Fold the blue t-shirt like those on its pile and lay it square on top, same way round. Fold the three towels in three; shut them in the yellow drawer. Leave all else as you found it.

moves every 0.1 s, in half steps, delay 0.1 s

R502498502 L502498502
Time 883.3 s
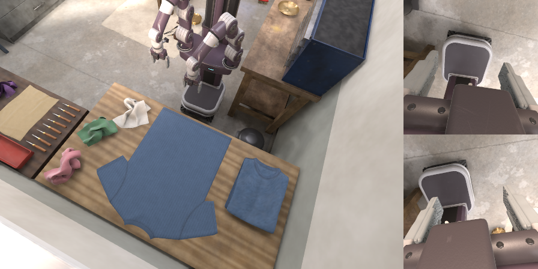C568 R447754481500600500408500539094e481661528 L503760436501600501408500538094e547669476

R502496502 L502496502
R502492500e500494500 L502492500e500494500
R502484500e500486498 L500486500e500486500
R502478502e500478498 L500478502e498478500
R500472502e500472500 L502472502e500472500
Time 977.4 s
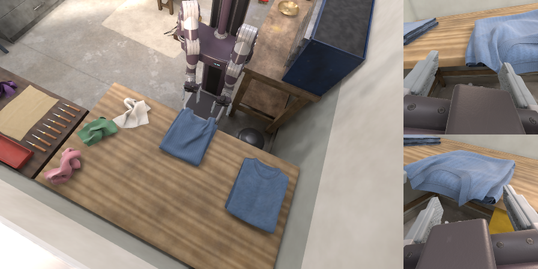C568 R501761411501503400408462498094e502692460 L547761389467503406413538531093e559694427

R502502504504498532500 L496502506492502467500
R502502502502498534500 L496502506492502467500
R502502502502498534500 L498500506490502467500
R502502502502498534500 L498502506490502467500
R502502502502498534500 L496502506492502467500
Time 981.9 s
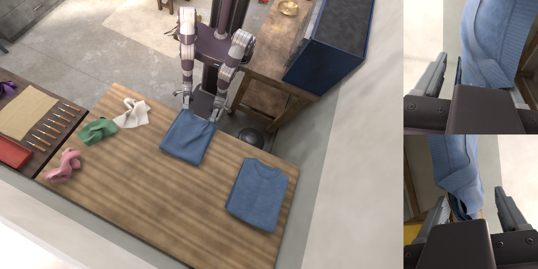C568 R494765393499504400500400496062e495695452 L534766373466504406502600503061e549696420

R500500502498500500492 L500498502500500502492
hold
R500498502500500500492 L500498502500500500492
hold
R500498502500500500492 L500498502500500500492
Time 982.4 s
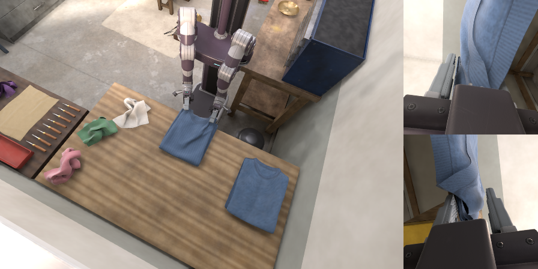C568 R494765393499503400500400497046e495695452 L534765373466504406501600504045e549696420

hold
R500498500500500500492 L500498502500500500492
hold
R500498502500500500492 L500498502500500500492
hold
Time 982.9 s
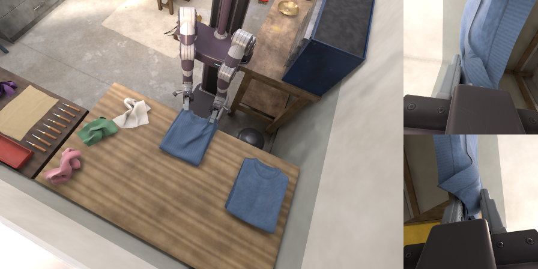C568 R494765393499504400500400496022e495695452 L534765373466504406501600504022e549696420

R500498502500500500492 L500498502498500500492
hold
R500498502500500500494 L502498502500500500494
hold
R500498502500500500497 L500498502500500500496
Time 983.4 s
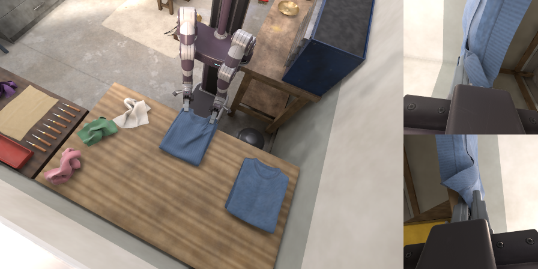C568 R493765393499504400500400496009e494695452 L534765373466503406501600503011e549696420

hold
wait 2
R502498502498500500497 L500498502500500500496
hold
R500498502
hold
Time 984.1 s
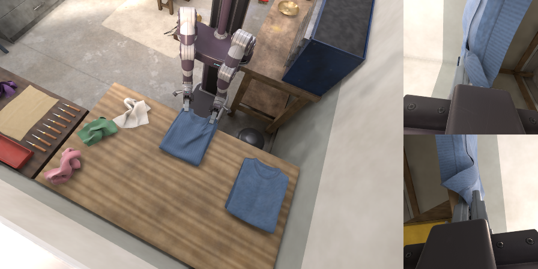C568 R494765393499503400500400497008e495695452 L534765373466503406501600503009e549696420

R500496502 L500496500
R500484500 L500484500
R498468496 L498468498
R496450494 L496450494
R494436492 L495436490
R493430488 L495430490
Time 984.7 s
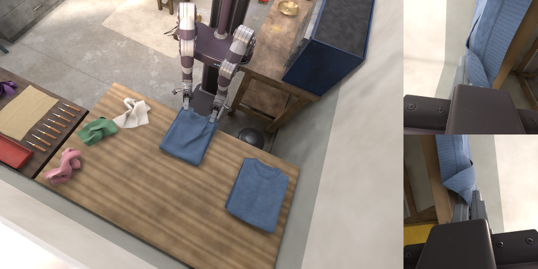C568 R493755391499504400500400496008e494685453 L533755371466504406501600504009e550685420

R493432486 L495430488
R493432486 L493430486498498500500
R493430486 L491430483
R493432484500498500500 L491432485500498500500
R493432482 L491432483500496500500
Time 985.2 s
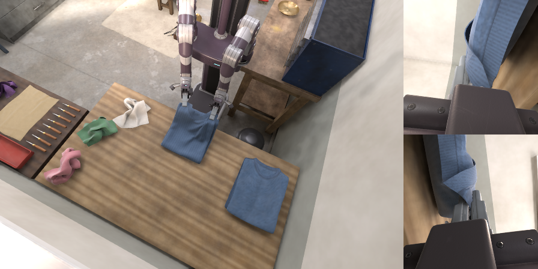C568 R491736387499504400500400496008e492667457 L531737367467504406501600504009e551666424

R491432481498498500500 L491432483
R489432481498498500500 L491432481498498502500
R489434481 L489430479498496502500
R491434479500498500500 L489430479
R491432479e495474516 L489432481500498500500e518448535
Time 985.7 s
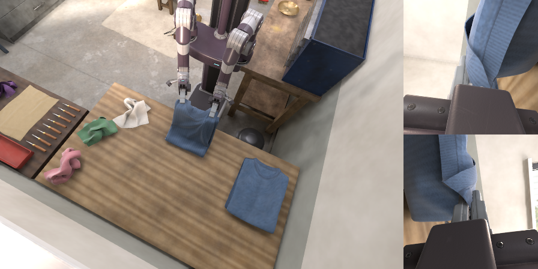C568 R488718381501504400500400496008e489652463 L528718362470503405501600503009e554650430

R489432479498498500500 L491432481500498500500
R489432481 L491432481500498500500
R491434481500498500500 L489434481500496500500
R491434479 L489434481
R489432479500498500500 L489432481
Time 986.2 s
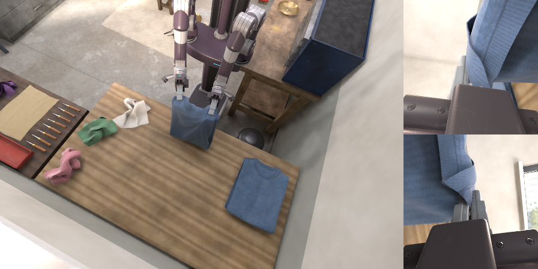C568 R485700375503503400500400497008e488641470 L525701356472504404501600503009e558638439

R489432479 L491432479500498500500
R489434479500498500500 L491432479
R489434479 L489432479
R489434477498498500500 L489434479500498500500
R489434477 L489434479
